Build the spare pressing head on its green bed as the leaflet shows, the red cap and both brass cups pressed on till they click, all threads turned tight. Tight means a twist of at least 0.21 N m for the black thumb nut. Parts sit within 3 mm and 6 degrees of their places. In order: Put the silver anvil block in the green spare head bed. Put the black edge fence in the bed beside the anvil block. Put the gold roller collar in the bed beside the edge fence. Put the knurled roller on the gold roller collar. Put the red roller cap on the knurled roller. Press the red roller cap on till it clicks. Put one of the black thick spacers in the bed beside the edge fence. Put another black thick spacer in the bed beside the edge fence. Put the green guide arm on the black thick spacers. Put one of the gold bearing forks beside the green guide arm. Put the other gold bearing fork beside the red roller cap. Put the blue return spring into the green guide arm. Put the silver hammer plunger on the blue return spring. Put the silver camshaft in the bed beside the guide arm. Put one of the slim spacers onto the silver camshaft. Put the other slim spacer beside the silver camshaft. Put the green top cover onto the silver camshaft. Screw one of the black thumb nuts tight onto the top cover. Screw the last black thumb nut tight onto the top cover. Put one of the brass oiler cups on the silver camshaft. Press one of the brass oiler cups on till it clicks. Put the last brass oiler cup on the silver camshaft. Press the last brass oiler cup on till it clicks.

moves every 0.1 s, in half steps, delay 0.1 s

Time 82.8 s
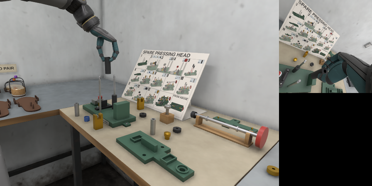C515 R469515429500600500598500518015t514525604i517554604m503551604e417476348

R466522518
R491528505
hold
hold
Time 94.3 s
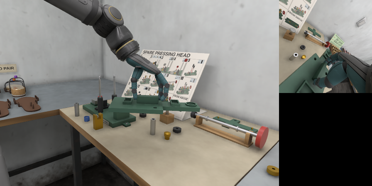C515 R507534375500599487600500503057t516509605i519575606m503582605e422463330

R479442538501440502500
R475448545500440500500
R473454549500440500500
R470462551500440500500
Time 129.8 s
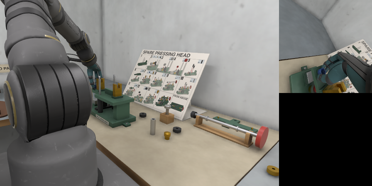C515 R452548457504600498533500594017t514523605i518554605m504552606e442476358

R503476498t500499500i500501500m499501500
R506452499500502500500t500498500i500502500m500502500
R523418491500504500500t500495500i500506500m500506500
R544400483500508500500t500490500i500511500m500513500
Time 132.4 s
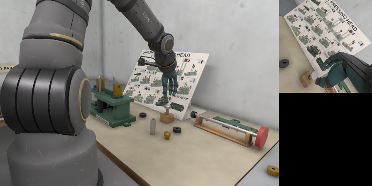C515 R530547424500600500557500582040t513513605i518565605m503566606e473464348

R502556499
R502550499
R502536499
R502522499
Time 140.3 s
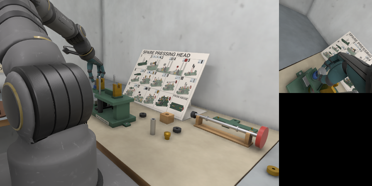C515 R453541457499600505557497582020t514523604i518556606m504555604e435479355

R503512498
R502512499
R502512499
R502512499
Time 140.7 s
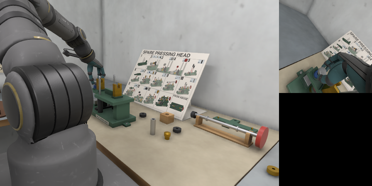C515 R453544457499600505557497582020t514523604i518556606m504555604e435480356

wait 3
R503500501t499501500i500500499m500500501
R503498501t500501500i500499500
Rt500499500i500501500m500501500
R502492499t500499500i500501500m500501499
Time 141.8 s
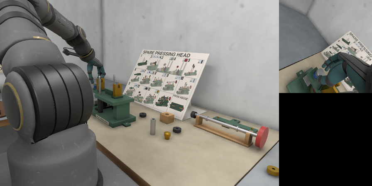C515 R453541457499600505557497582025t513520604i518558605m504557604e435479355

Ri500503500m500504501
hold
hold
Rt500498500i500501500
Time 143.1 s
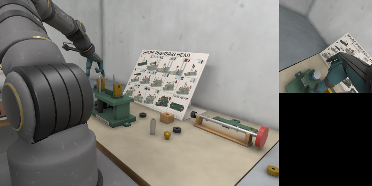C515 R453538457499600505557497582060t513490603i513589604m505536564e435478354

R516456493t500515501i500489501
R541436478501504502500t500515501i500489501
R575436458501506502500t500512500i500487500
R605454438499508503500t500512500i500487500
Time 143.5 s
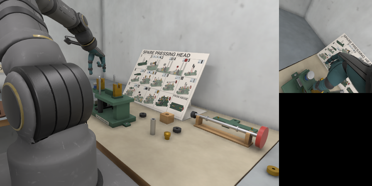C515 R457530455498600505558497581041t513504605i513578605m505537563e437475352

R620476428499508503500t500507500i500487500
R627496427498508501500t500505500i500495500
R627510427498508501500i500495500e547464458
R628516426501508502500t500502500e549468461
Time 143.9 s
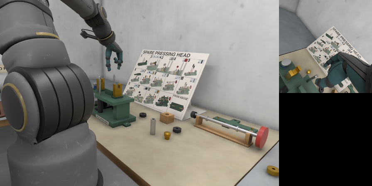C515 R478526442497600506562498578026t513513605i513565605m505537563e446466344

R627518424501508502500t500503500
R627518424501508502500t500506499i500494499m500500499
R627518424498508501500t501521495i502479495m500500498
R627518427499510503500t500504500i500496500m501500500
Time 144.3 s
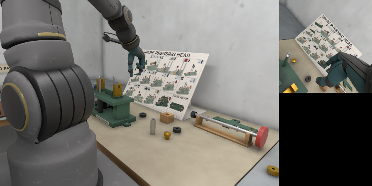C515 R501529429496600506566498575018t513517604i513560605m505536562e456460337

R628518426501510502500t500496501i499506501m500500501
R627518427501508502500m500500501
R628518426500508500500
R628518426500508500500
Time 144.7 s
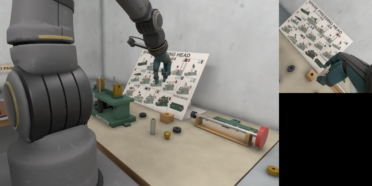C515 R524533416495600507570499572018t513518605i513561605m505536562e467458332

R628518426501508502500
R628518426501508502500
R629518423501508502500
R629518423501508502500
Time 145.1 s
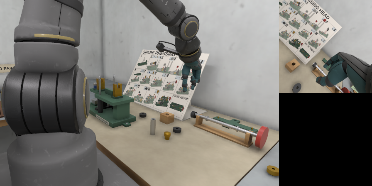C515 R546536402494600508573499568020t513517605i513562605m505536562e473459336

R629518423501508502500
R627520424501508502500e566534549
R627522424500510500500
R625530425500510500500
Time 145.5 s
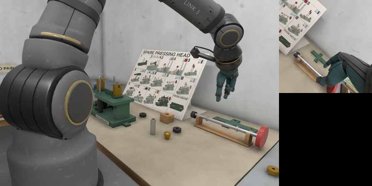C515 R569540389493599508577500564020t513517605i513562605m505536562e483463344

R624538426502508499500
R607550437503508501500
R579558453
R546552472
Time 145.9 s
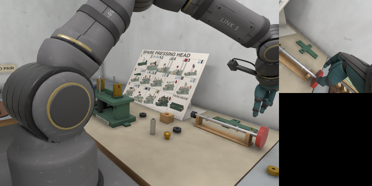C515 R590547377492599509580500560020t513517605i513562605m505536562e499473349

R521530488500502500500
hold
R500500500500502500500
hold
R500500500
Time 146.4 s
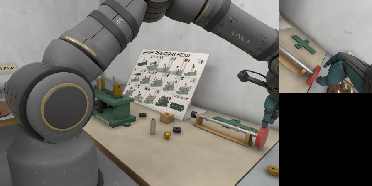C515 R594553374492599510581501559020t513517605i513562605m505536562e506477349

R502516496
R508544493501500497500
R508556493e520522507
R505542497
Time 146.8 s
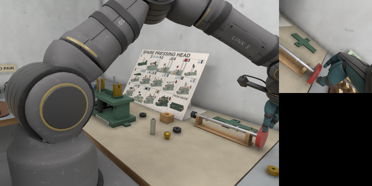C515 R595559373493599510581500559020t513517605i513562605m505536562e508479349

R497518507500500500500
R491504512
R488500514
R490500511
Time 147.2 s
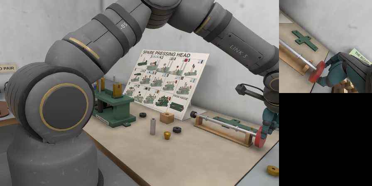C515 R594561375493599510581499559020t511517605i513562605m505536562e508480350

R496488505
R500468500
R493458509
R475468529
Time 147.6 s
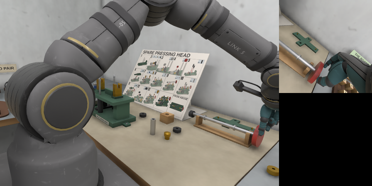C515 R593558376493599510581499559020t512517605i513562605m505536562e507479350

R461492544
R458518551
R468538540
R480550526
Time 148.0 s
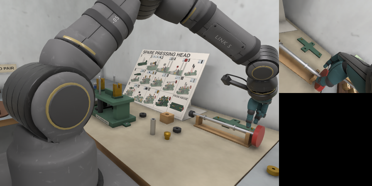C515 R587557383493599510581499559020t513517605i513562605m505536562e502476351

R492548510
R498542501
R502532499
R500522500
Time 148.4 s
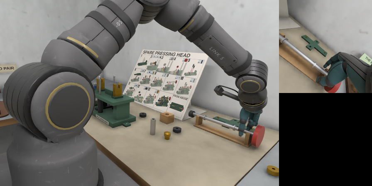C515 R585566385493599510581500559020t513517605i513562605m505536562e504479353

R500510500
R500504500
hold
hold
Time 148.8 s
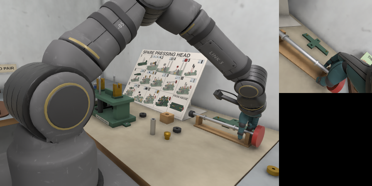C515 R585568385493599510581500559020t513517605i513562605m505536562e504479353

hold
Rt501510500i503495501m500496499
Rt500510500
Rt500510500i503494500m500496499
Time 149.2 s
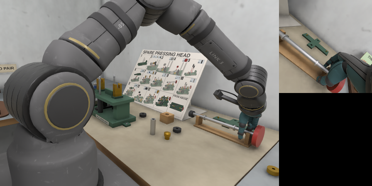C515 R585568385493599510581500559014t513521605i514560606m505534562e504479353

Rt501511499i502492499m500497501
Rt502512498i502492498
Rt502511498i502492499m500498502
Ri501493498m500499503
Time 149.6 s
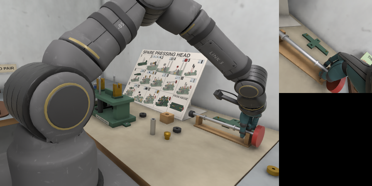C515 R585568385493599510581500559000t514534604i517551605m505531563e504479353

Rt501506498i500494498m500499503
Rt500508497i499493498m500499503
Rt500510496
Rt500512495m500499503
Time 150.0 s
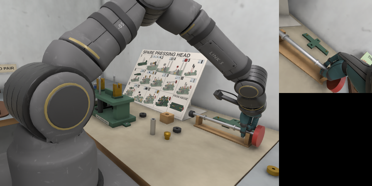C515 R585568385493599510581500559000t515537603i518547604m505529566e504479353

Rt501513494i500493497
Rt501514493m499499502
R502496499t501516493m499499502
R502484499t500516492i499493498e491498505
R502468499m500499503
R501452502i499492497
R500446500i499490496m501500503
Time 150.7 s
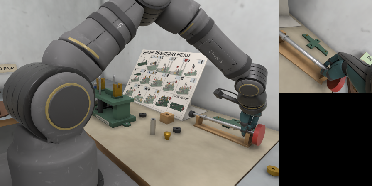C515 R585566385493599510581500559000t514539602i518548605m504528568e503479354

R500460500
R501476497
R502490499
hold
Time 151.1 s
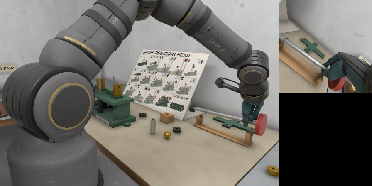C515 R585559385493599510581500559000t514539602i517548605m505528568e501476353

R500498500
hold
hold
hold
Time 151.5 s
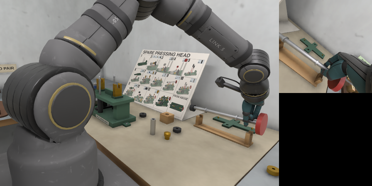C515 R585559385493599510581500559000t514539602i517548605m505528568e500476353

R497498499
hold
hold
R500498500
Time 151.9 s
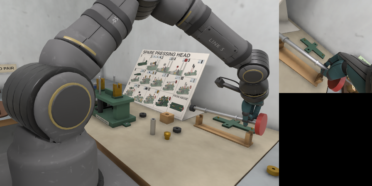C515 R585559385493599510581500559000t514539602i517548605m505528568e500476353

hold
hold
R496478500
R488456503501500502500
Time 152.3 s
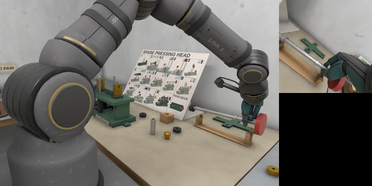C515 R585559386493599510581500559000t514539602i517548605m505528568e500476353

R468434509
R446428516
R425430523503500501500
R414436528
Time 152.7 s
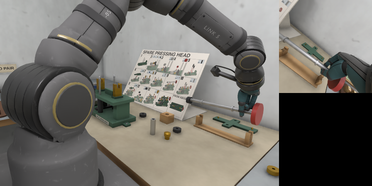C515 R580550387493599510581500559000t514539602i517548605m505528568e494471351

R406444530
R405450531502502503500
R400456532e434468448
R400460532
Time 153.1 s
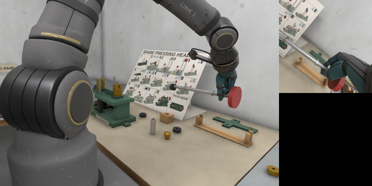C515 R564539392493599511581499559000t514539602i517548605m505528568e481463343

R408466529
R420470526
R425474523499500503500e517488411
R419472527502500503500e530494405
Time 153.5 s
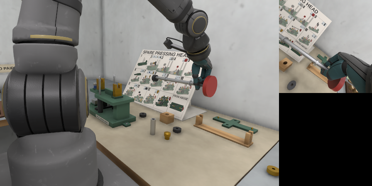C515 R545533399492599511581500558000t514539602i517548605m505528568e474458327

R411464530e525498417
R403456532e512502437
R400458532
R400460532
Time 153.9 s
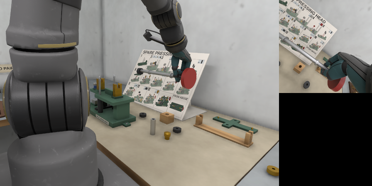C515 R531528403491599512581500558000t514539602i517548605m505528568e477457316

R400462532
R398464533502500503500
R398468535
R397476534
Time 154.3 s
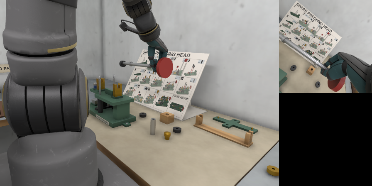C515 R512521409491599512581500558000t514539602i517548605m505528568e476458312

R397490534501500502500
R401512533
R411536530503502501500
R434558523
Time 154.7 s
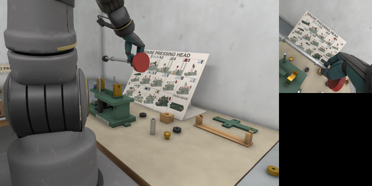C515 R493519416491599513582500558000t514539602i517548605m505528568e473457315

R459570513502500503500
R482566506
R494552501
R502528499
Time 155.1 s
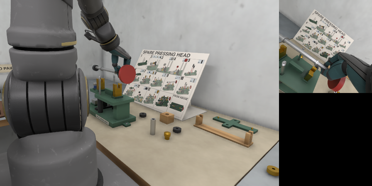C515 R484532419490599514582500557000t514539602i517548605m505528568e470457323

hold
hold
hold
hold
